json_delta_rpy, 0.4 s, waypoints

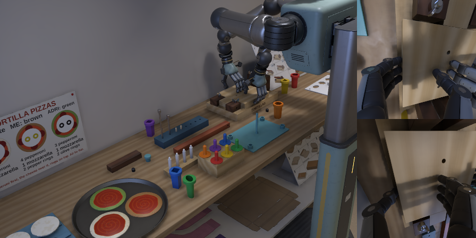R 549 -42 80, -27 2 -96, -96 1 27, 83, tips 0 -47 146, 23 53 146, 0 53 147, -23 53 147. L 413 -39 78, 29 1 -96, 96 0 29, 65, tips 0 45 144, 23 -38 146, 0 -38 146, -23 -38 147. Base. Camera -747 1427 949, 68 -56 -47, -66 -74 -8

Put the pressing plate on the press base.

{"right": {"position": {"x": 2.8, "y": 0.2, "z": 4.0}, "rotation": {"roll": 0.1, "pitch": -0.4, "yaw": 0.0}, "grip": 0.51, "thumb": {"thumb_x": 0.0, "thumb_y": 7.0, "thumb_z": -0.3}, "index": {"index_x": 0.0, "index_y": 0.7, "index_z": 0.0}, "middle": {"middle_x": 0.0, "middle_y": 0.4, "middle_z": 0.0}, "ring": {"ring_x": 0.0, "ring_y": 0.4, "ring_z": 0.0}}, "left": {"position": {"x": -5.6, "y": -0.3, "z": 4.0}, "rotation": {"roll": 0.2, "pitch": -1.0, "yaw": 0.0}, "grip": 0.50, "thumb": {"thumb_x": 0.0, "thumb_y": 0.0, "thumb_z": 0.9}, "index": {"index_x": 0.0, "index_y": 0.6, "index_z": 0.1}, "middle": {"middle_x": 0.0, "middle_y": 0.8, "middle_z": -0.3}, "ring": {"ring_x": 0.0, "ring_y": 1.4, "ring_z": -0.9}}}
